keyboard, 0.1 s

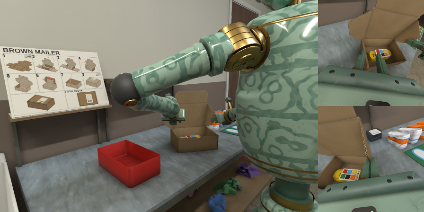R 311 267 1049, -38 35 86, 90 -6 43, 2. L 82 241 938, 20 50 84, 98 -5 -21, 30. Base. Camera 422, 0 17 99, 100 2 0

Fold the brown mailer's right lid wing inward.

R> x2 L> a5 r2 w2 k1 e2
